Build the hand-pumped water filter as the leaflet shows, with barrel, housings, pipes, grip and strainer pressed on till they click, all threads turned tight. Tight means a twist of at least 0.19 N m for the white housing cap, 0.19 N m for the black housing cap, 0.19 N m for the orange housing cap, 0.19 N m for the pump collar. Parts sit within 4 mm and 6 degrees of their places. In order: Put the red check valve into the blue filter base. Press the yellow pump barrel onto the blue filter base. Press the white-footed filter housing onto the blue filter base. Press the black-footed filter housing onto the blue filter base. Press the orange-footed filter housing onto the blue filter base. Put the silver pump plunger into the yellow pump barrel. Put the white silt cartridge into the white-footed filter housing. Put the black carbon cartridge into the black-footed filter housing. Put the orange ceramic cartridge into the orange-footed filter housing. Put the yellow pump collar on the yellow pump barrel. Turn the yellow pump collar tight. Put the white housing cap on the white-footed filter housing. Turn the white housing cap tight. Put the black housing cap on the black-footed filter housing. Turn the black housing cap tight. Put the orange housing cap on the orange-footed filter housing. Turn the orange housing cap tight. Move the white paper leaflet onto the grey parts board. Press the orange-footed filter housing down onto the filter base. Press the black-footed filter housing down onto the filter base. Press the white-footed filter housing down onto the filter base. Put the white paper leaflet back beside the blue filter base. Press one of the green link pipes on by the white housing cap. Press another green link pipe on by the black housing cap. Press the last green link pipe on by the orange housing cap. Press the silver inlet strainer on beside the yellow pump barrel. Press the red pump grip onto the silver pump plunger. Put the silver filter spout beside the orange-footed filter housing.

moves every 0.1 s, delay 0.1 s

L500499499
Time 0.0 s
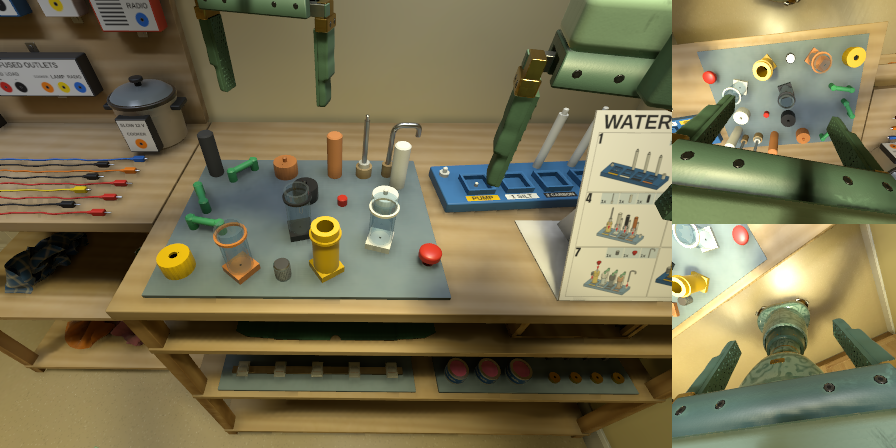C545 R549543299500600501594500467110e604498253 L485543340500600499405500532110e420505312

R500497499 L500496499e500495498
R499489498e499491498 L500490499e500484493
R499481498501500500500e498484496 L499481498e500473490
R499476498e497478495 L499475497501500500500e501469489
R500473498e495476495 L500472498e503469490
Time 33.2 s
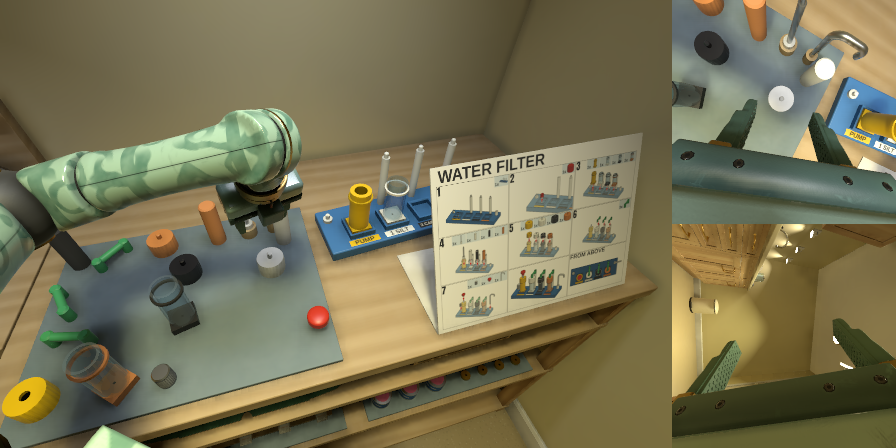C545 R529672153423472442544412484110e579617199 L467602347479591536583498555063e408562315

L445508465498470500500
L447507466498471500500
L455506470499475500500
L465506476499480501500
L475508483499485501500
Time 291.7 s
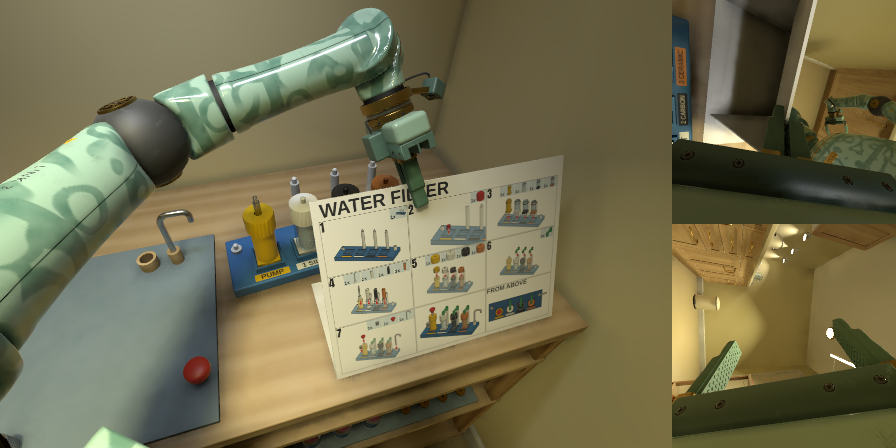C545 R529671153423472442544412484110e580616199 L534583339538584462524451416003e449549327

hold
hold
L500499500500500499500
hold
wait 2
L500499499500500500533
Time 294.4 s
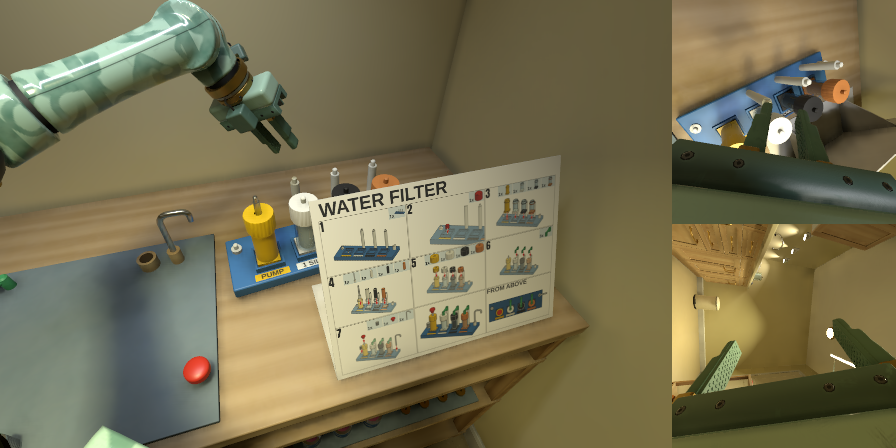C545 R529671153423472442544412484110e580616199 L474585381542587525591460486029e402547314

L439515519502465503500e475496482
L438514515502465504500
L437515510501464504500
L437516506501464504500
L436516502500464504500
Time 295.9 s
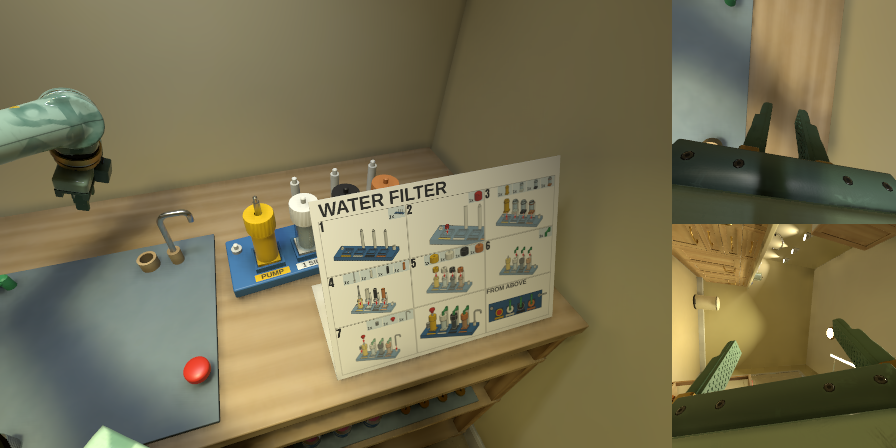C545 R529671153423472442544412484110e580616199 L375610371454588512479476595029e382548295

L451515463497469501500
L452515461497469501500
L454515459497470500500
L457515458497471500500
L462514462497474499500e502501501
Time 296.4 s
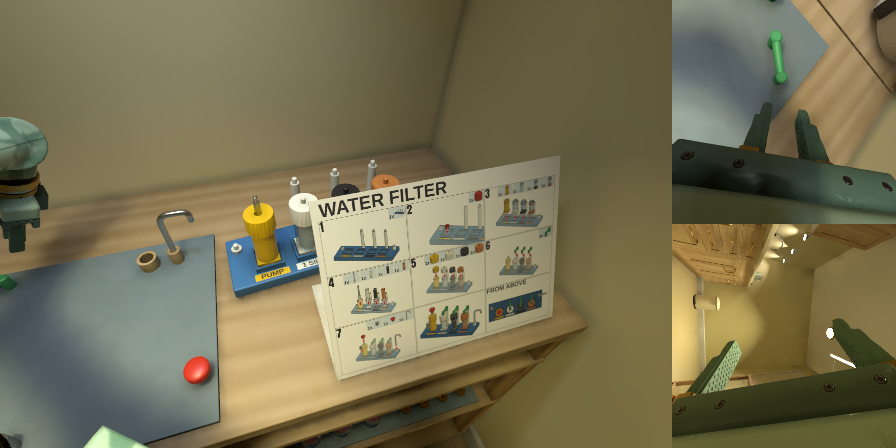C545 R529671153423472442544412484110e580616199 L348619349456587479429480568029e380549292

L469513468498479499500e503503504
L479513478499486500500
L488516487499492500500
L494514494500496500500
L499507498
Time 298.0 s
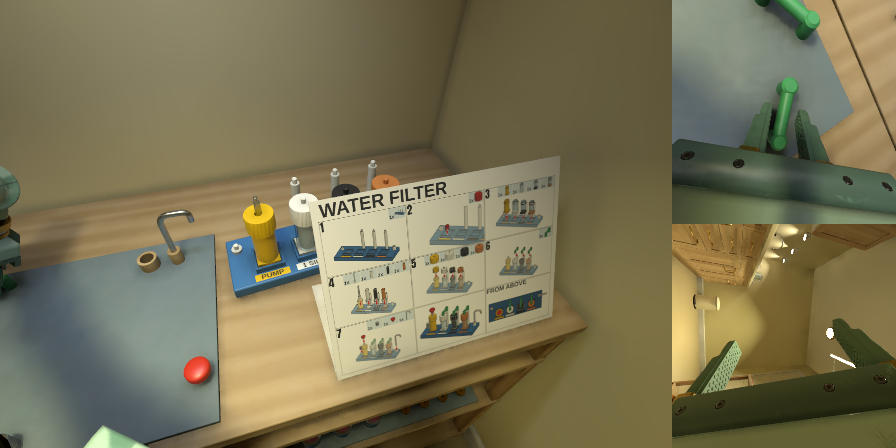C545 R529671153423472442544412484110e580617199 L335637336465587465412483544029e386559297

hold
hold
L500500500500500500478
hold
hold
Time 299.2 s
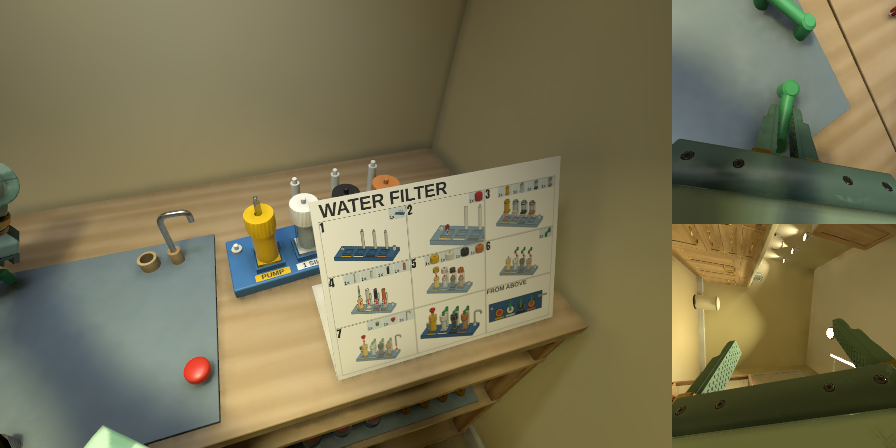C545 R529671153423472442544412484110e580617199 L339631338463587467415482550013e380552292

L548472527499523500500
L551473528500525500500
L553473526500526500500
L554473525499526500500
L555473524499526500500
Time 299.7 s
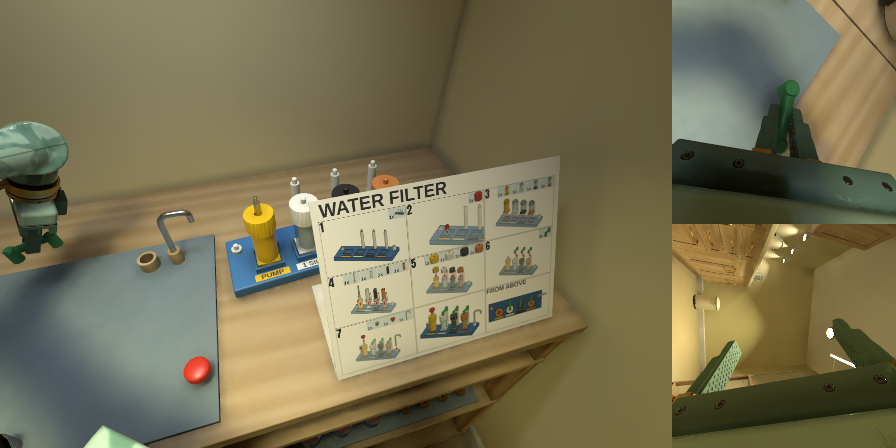C545 R529671153423472442544412484110e579617199 L363617351453587485443482580013e378547290

L556473524499526500500
L557474521500526499500
L557474520500526499500e511495516
L558476518500526500500
L561479517500527500500
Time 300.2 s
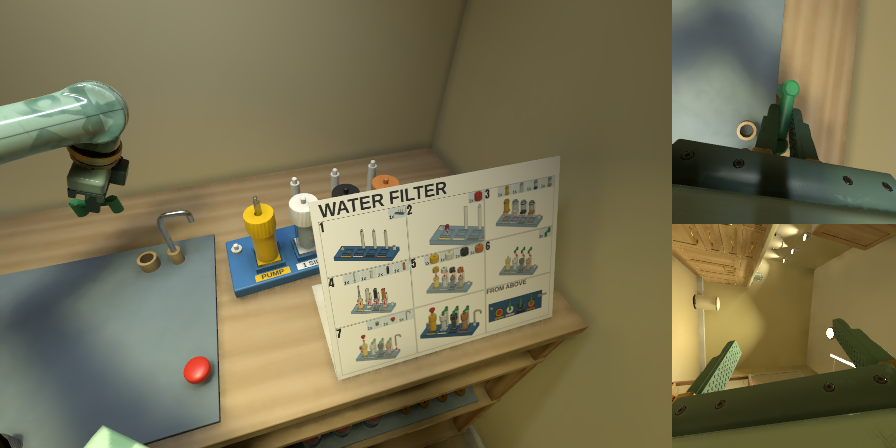C545 R529671153423472442544412484110e580617199 L394602363452587510489483598013e382546296

L562486515500527500500
L564491514500528500500
L565493512500528500500
L567494510500529500500
L567494508500529499500
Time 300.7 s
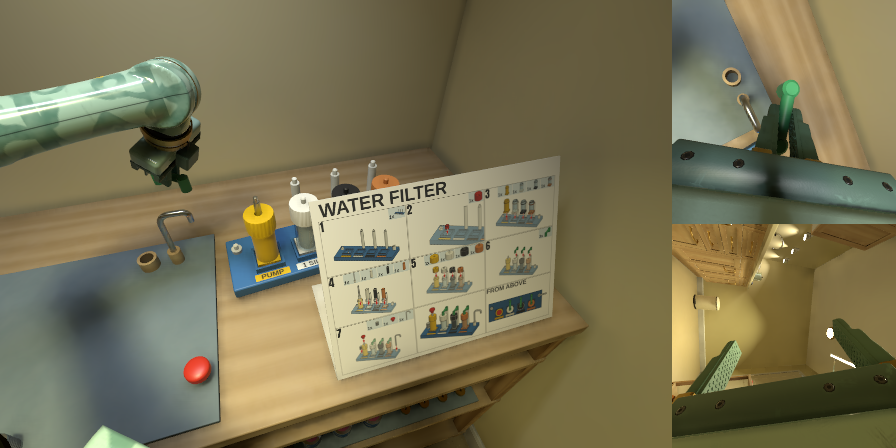C545 R529671153423472442544412484110e580616199 L429594371463587533540483590013e393546307

L567494506500528499500
L567493503500528500500e529499519
L565493501500527500500e529500517
L556494500500523499500
L546496499500519499500
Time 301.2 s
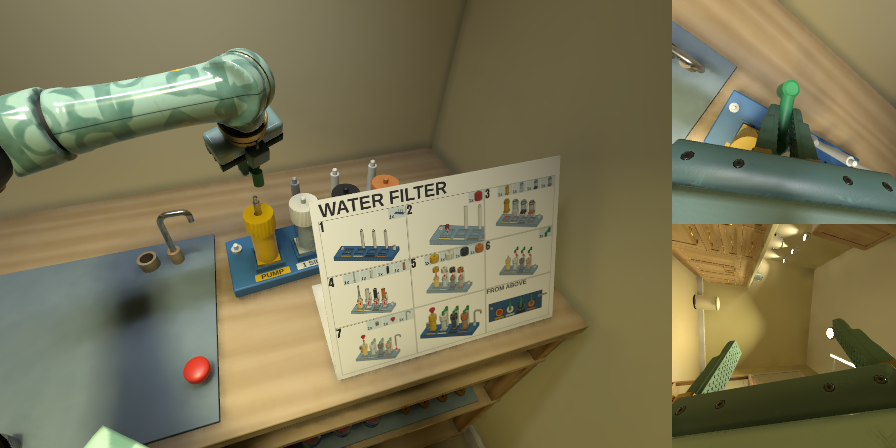C545 R529671153423472442544412484110e580616199 L466591373485587547581484557013e408547318

L534497499500514499500
L523498499500510500500
L512499499
hold
L500500500500500499500
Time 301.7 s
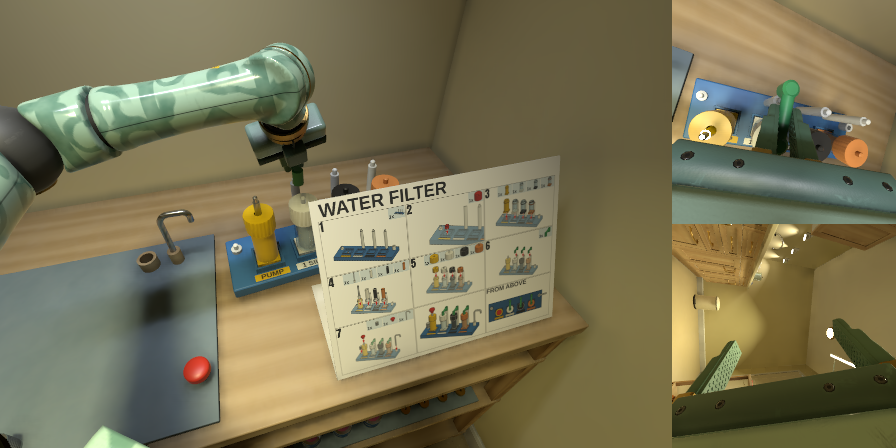C545 R529671153423472442544412484110e580616199 L483589373497587549592483536013e416548322

hold
hold
L503507496500501500500
L505514492499501500500
L504514494
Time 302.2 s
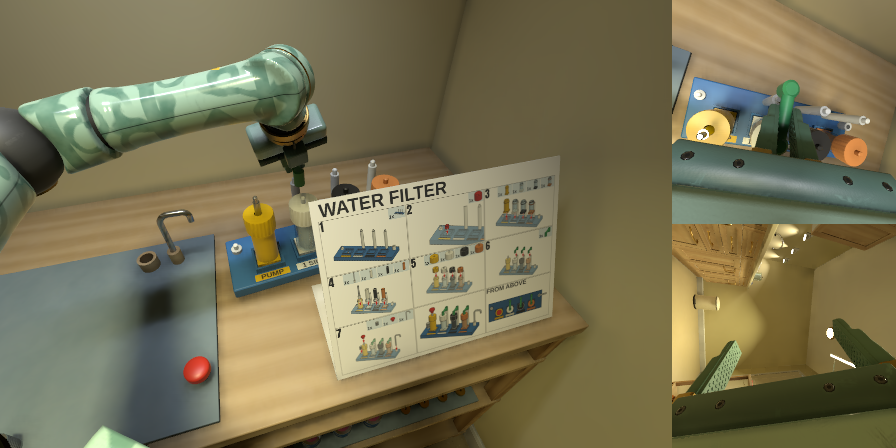C545 R529671153423472442544412484110e580616199 L484591372498587549592483535013e416549321

L502510498
L500508500
L499506500
L499506500
L500507499
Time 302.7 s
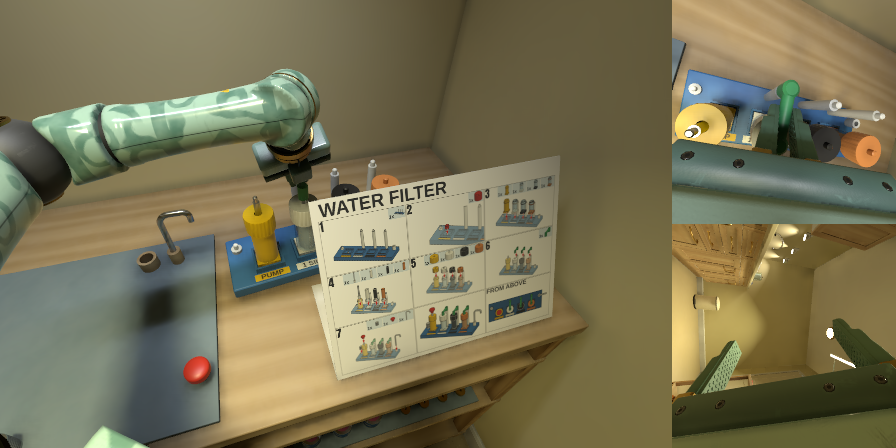C545 R529671153423472442544412484110e580616199 L485597371498588548592483535013e417552321

L500508500
L500508500
L500510499
L500513499
hold
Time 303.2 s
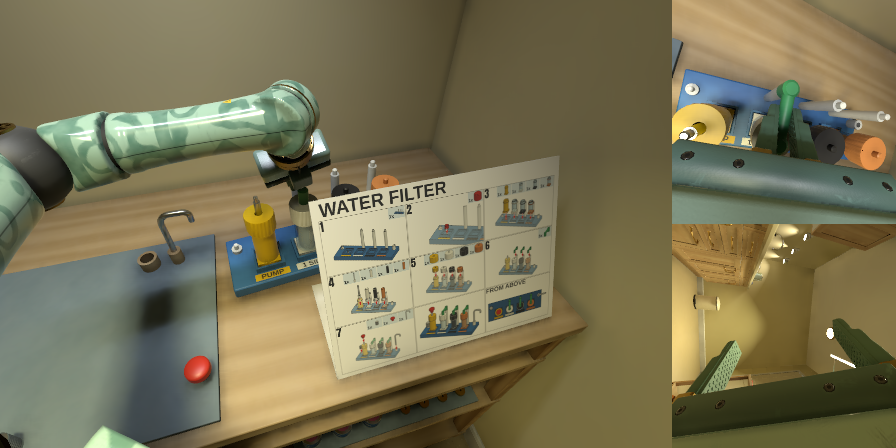C545 R529671153423472442544412484110e580617200 L485599372498586550592482535013e417554322

hold
L500506500499500500500
L499501499500500500512
L499500499
hold
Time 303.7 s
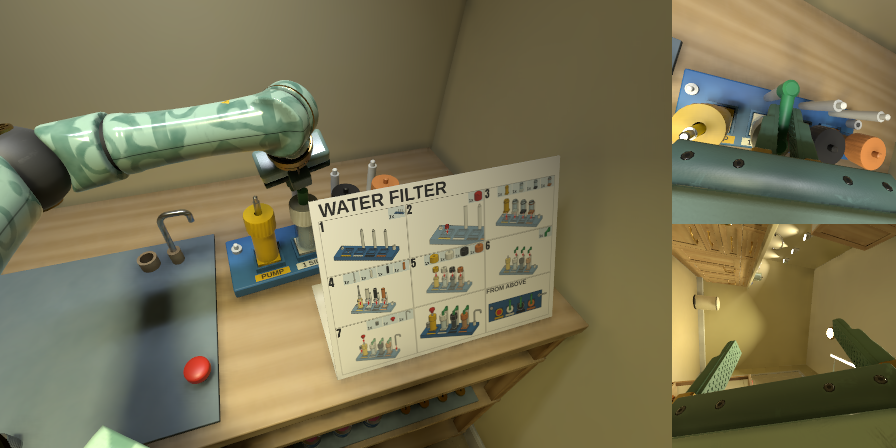C545 R529671153423472442544412485110e580616199 L485599371499587550592482535026e416554320

hold
L500498500
L501494497
L500487494
L497474494500498500500
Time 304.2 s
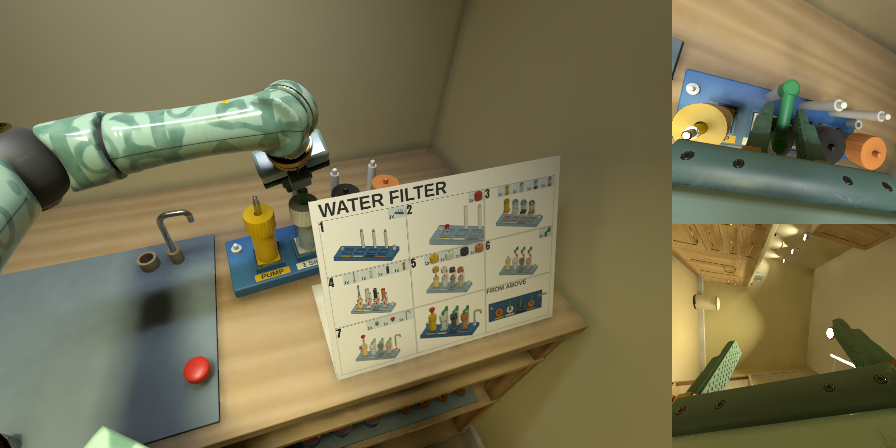C545 R529671153423472442544412484110e580616199 L485597370498587550592482535025e416552321

L491465494500495500500
L472471485500486500500
L453483475500476500504
L444496471500471500500
L443508470499471500500
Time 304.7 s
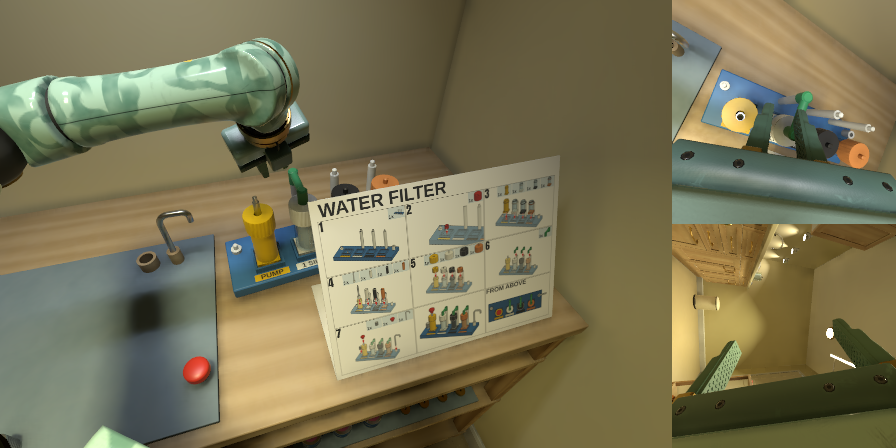C545 R529671153423472442544412484110e580616199 L470584362486586548580481557029e405542317

L447522472499473501500
L451534473499474501500
L453539474499475500500
L454540474499476500500
L455540474499477500500
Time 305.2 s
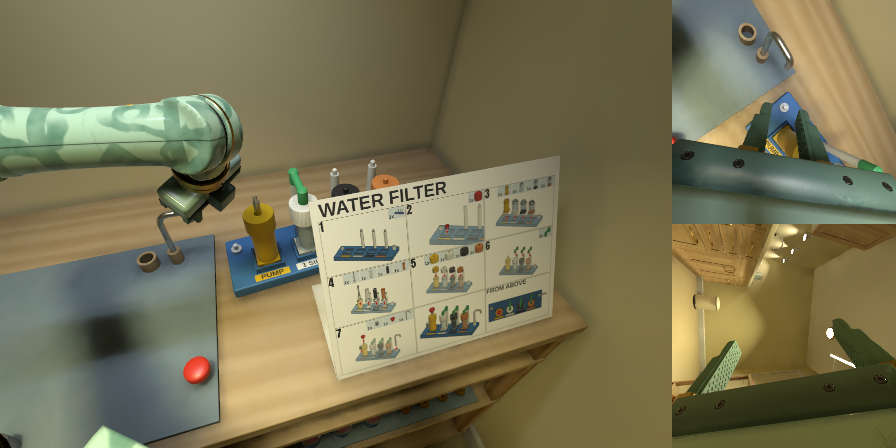C545 R529671153423472442544412484110e580616199 L445597348466587537547482586029e393544308

L457539474499477500500
L458538475500478501500
L461535477500480501500
L469527482500484500500
L478519487500488500500
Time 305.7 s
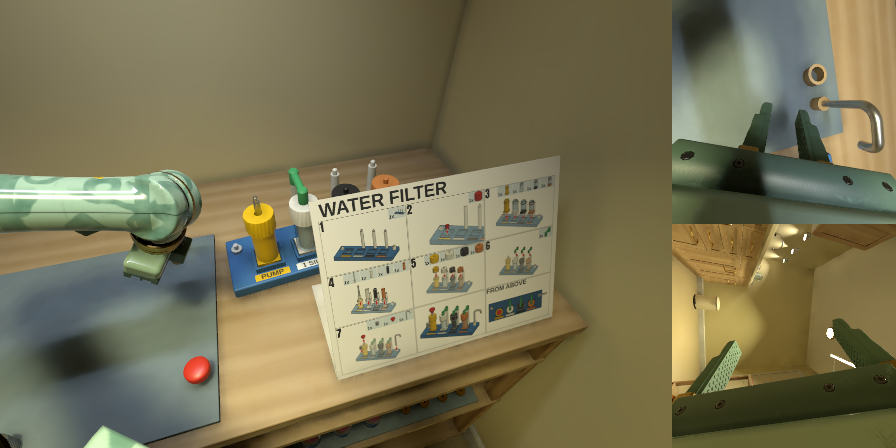C545 R529671153423472442544412484110e580616199 L421619335454587519507482598029e383549296

L488510493500493500500
hold
L500500499
hold
hold
hold
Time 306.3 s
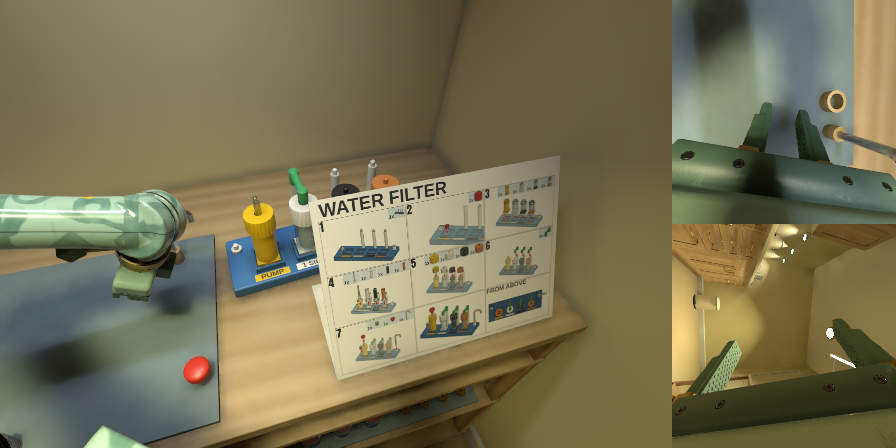C545 R529671153423472442544412484110e580616199 L415624331452587513495482598029e381549293

B499501500
B496504500
B492507500
B487511501
B483515501
B480518500
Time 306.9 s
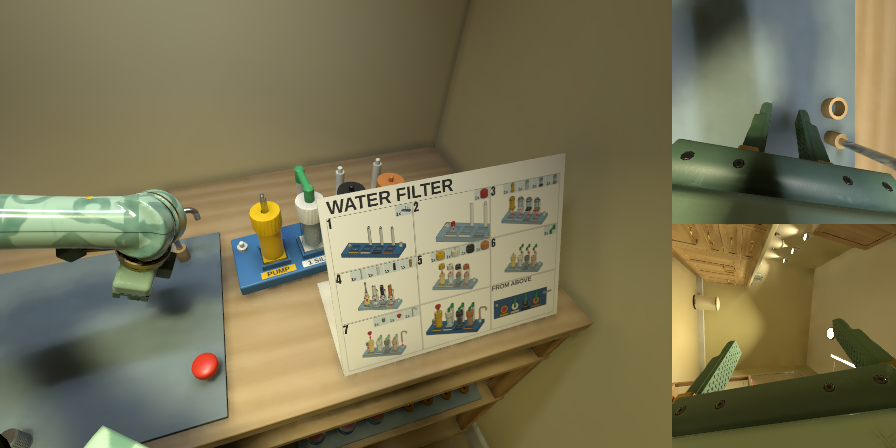C545 R529671153423472442544412485110e579616199 L415624331452587513495482598029e380549293

B477521500
B473524501
B470526501
B469527501
B468529501
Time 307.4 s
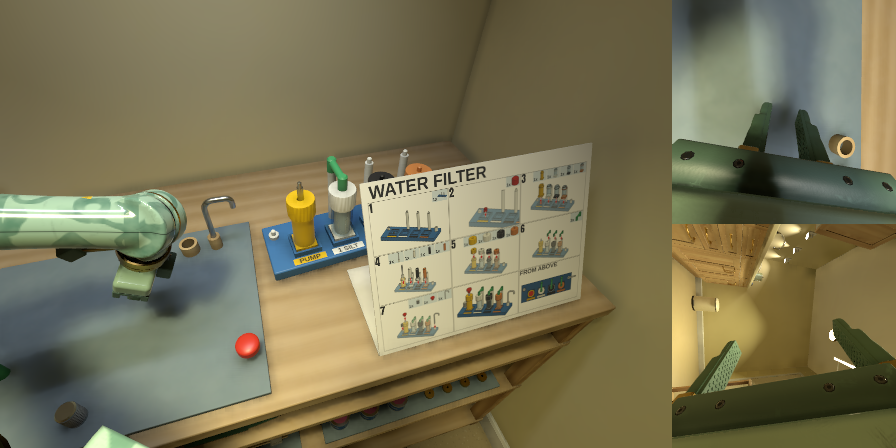C545 R529671153423472442544412484110e578616198 L415624331452587513495482598029e379549292

B466530501
B465531501
B465531501
B466530501
B468529501
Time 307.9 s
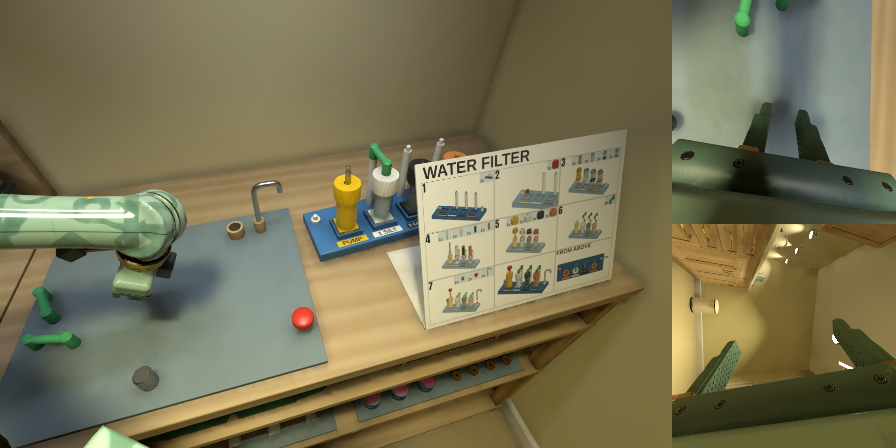C545 R529671153423472442544412484110e580616199 L415624331452587513495482598029e381549294

B469528501
B471526501
B474523501
B477520501
B481517500
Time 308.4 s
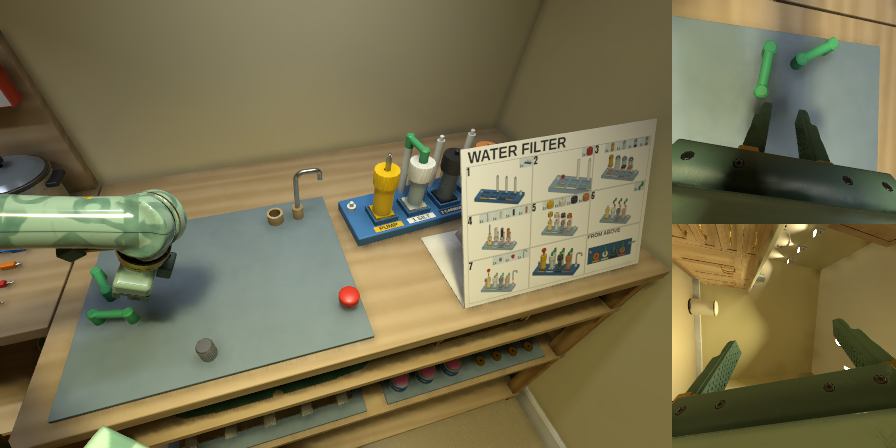C545 R529671153423472442544412484110e580616199 L415624331452587513495482598029e381549294

B485514500
B488510501
B492506501
hold
hold
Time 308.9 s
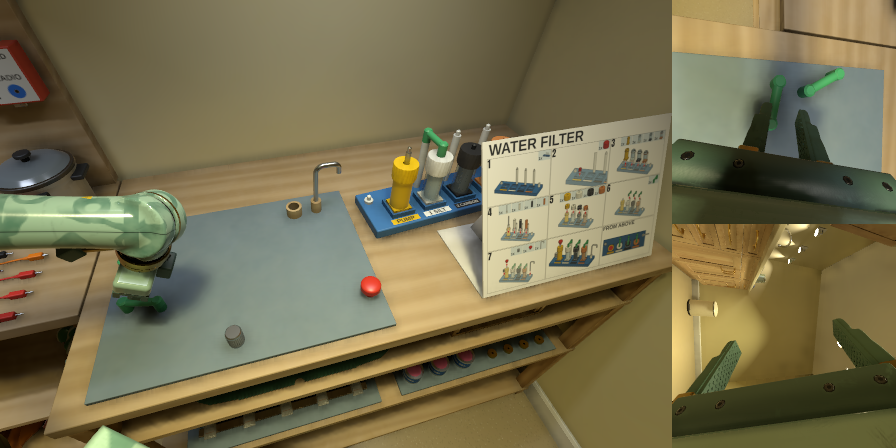C545 R529671153423472442544412484110e580616199 L415624331452587513495482598029e381549294

hold
hold
hold
L498514497500500499500
L495528495
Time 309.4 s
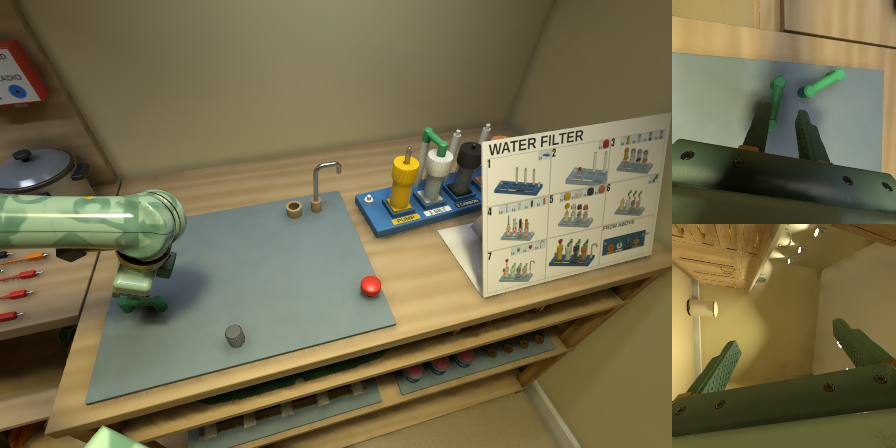C545 R529671153423472442544412484110e580616199 L415624331452587513495482598029e381549294

L492528497500500499500
L491520501
L493513502
L496508501
L498504500
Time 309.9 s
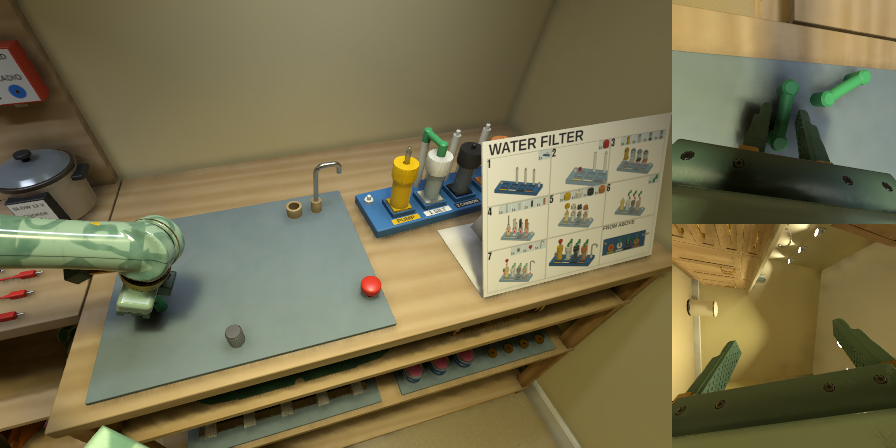C545 R529671153423472442544412484110e580616199 L411637330453587513495482598029e381553293

hold
hold
L500499500500500500477
hold
L500500500
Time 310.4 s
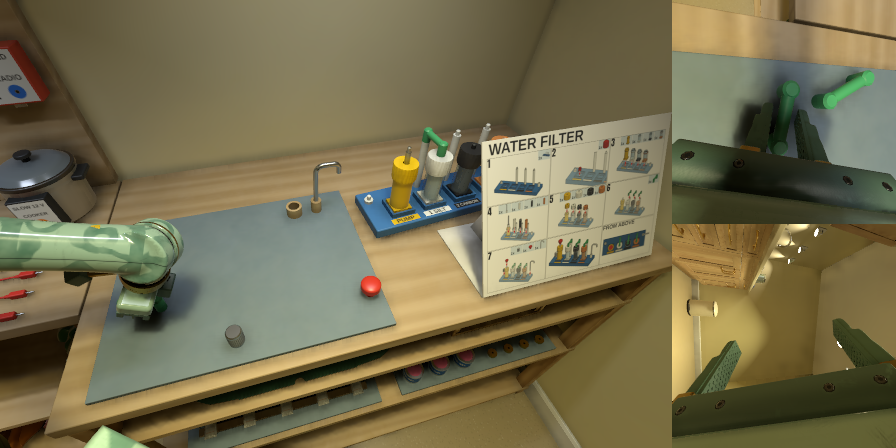C545 R529671153423472442544412484110e580616199 L411638330453587513495482598014e381553293

hold
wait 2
L505488502500502500500
L512476507500504500500
L527472516500508500500
L542473524500513500500
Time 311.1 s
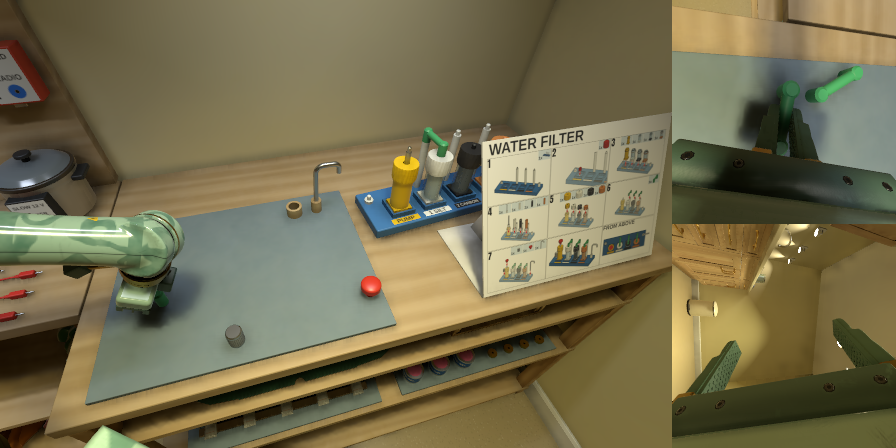C545 R529671153423472442544412484110e580616199 L415631333454587515499482598013e382552295

L550473529500515501500
L552474530500516501500
L553474530500517500500e533495531
L553474530500517500500
L554474530500517500500
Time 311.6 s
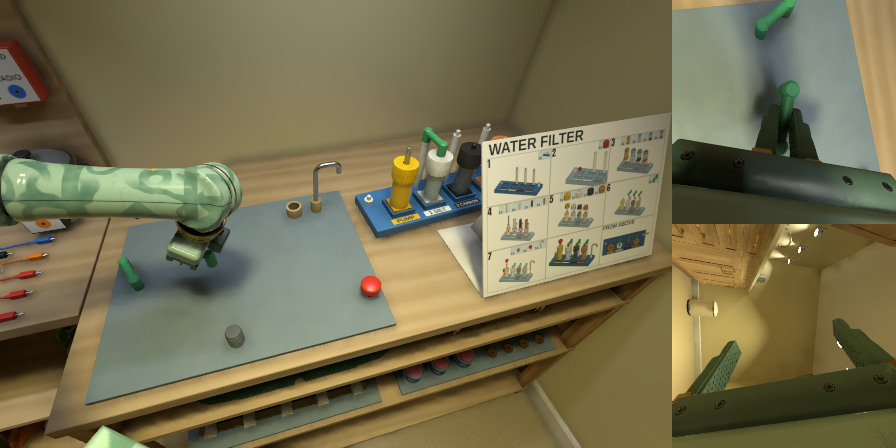C545 R529671153423472442544412484110e580616199 L440618347459587527526483595013e395551309

L554474530501517500500
L554473530501517499500
L553474530500517499500
L553474530501517500500
L553474530501517500500
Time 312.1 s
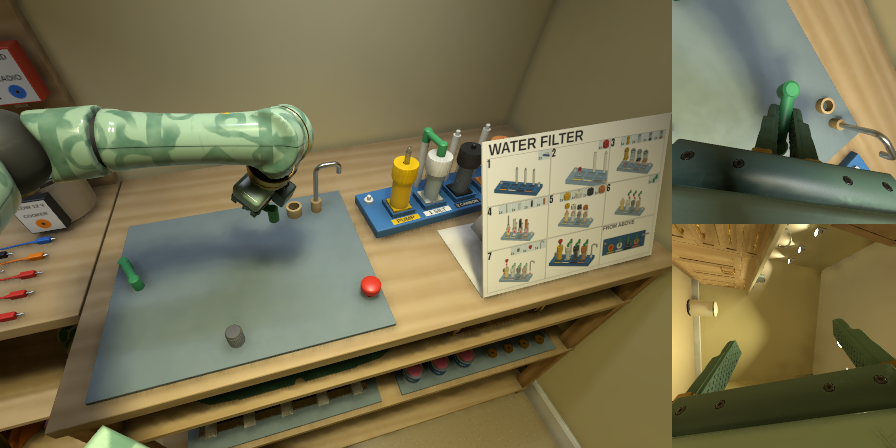C545 R529671153423472442544412484110e580616199 L470603364470587538555483582013e417548322

L554473530501517499500
L554474529501517499500
L551475528501516500500
L548476526501515500500
L539480522502513499500
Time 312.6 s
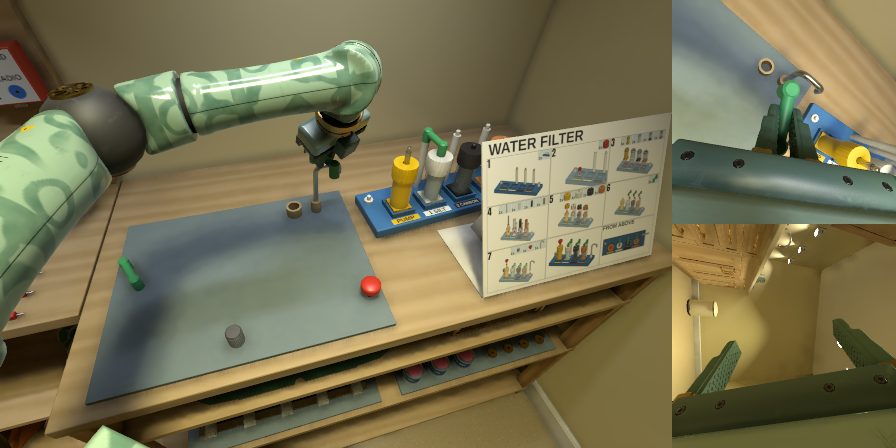C545 R529671153423472442544412484110e580616199 L499589380483587546578483560013e441545327

L528486517502509499500
L514493509501505499500
hold
L499500501
hold
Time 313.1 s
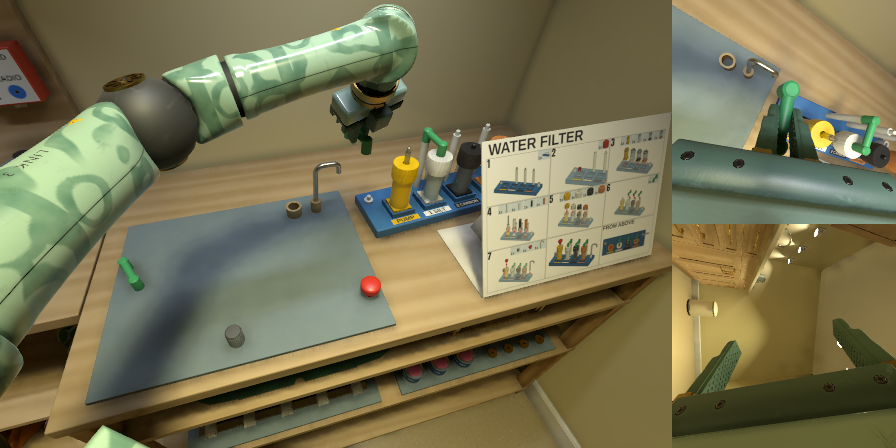C545 R529671153423472442544412484110e579616199 L513583387491587549586482548013e453543327

hold
B503497500
B507493500
B512488499
B517484499
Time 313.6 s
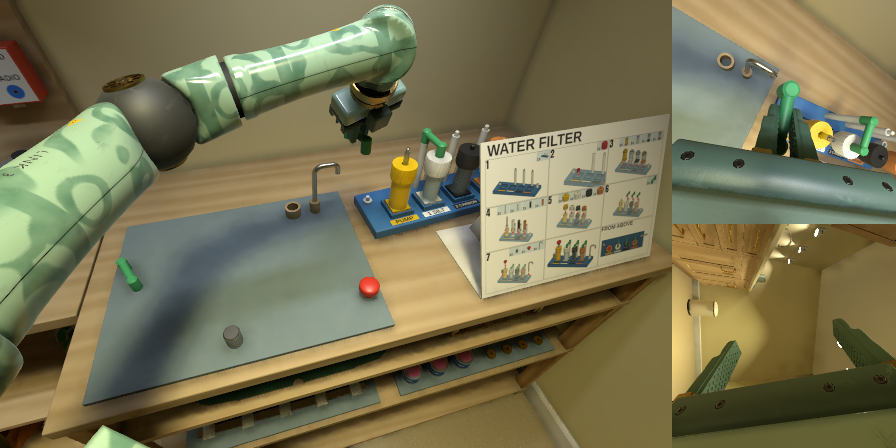C545 R529671153423472442544412484110e580617199 L513583387491587549586481548013e454544327

B521480499
B524477499
B526474499
B528472499
B530471499
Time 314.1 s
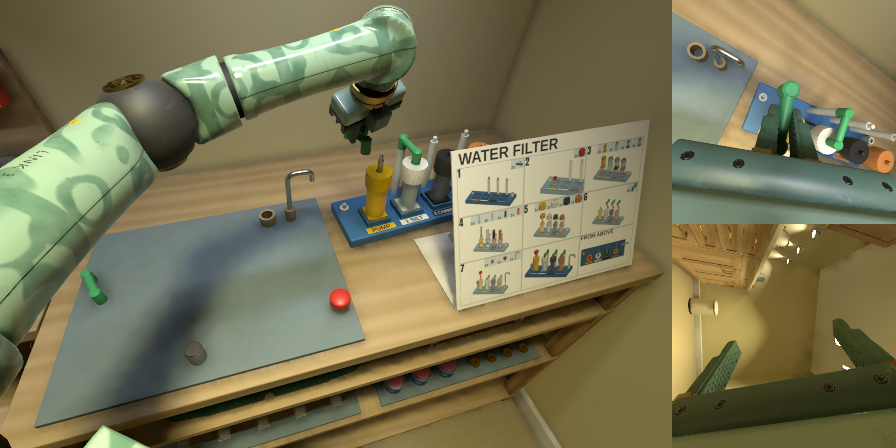C545 R529671153423472442544412484110e580616199 L513583387491587549586482548013e453544327

B530471498
B529471498
B528472499
B525475499
B522479499
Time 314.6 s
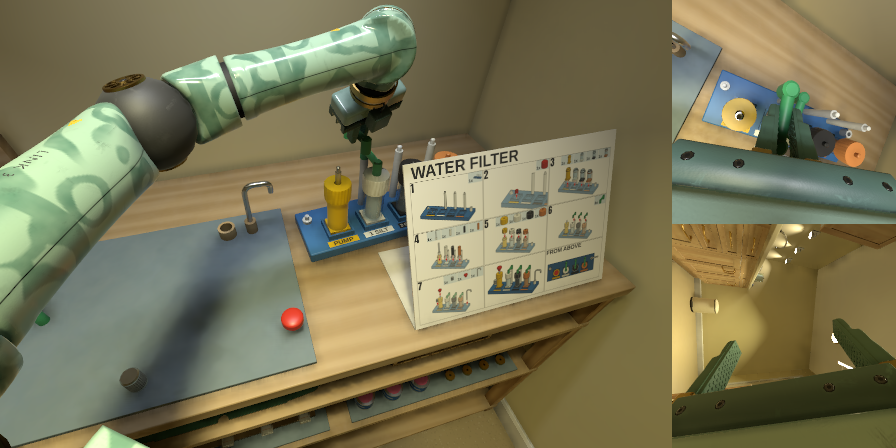C545 R529671153423472442544412484110e579616199 L512583387491587549586482548013e453544327

B519482499
B514486500
B509491500
B504496500
hold
